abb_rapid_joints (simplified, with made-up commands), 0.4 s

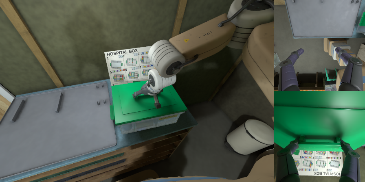R joints 110 21 -116 117 -71 -22 100, 450 -192 173, 50 -4 -87, 9 100 0, 105, tips 0 -60 147, 0 62 147. L joints 154 32 -138 95 -82 49 -137, 368 350 384, 0 0 -100, 0 -100 0, 91, tips 0 54 146, 0 -53 147. Torso joints 529. Base. Head -18 46. Camera 97 -24 599, 66 -22 -72, -31 -95 0
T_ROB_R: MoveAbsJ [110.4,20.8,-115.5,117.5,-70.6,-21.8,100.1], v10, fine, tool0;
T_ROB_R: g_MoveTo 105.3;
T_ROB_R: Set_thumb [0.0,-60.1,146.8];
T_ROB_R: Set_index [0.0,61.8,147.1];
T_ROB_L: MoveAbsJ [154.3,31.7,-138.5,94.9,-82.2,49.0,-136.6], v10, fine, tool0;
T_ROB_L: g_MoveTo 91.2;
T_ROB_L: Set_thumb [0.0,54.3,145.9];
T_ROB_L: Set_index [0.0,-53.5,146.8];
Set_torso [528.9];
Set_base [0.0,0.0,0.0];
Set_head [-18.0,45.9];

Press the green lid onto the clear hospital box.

T_ROB_R: MoveAbsJ [110.3,20.9,-115.5,117.2,-70.5,-21.8,99.8], v10, fine, tool0;
T_ROB_R: g_MoveTo 90.4;
T_ROB_R: Set_thumb [0.0,-32.0,147.1];
T_ROB_R: Set_index [0.0,14.8,144.1];
T_ROB_L: g_MoveTo 91.7;
T_ROB_L: Set_thumb [0.0,55.0,146.4];
T_ROB_L: Set_index [0.0,-53.8,146.7];
Set_base [-0.1,-0.3,0.0];
Set_head [-18.0,46.0];
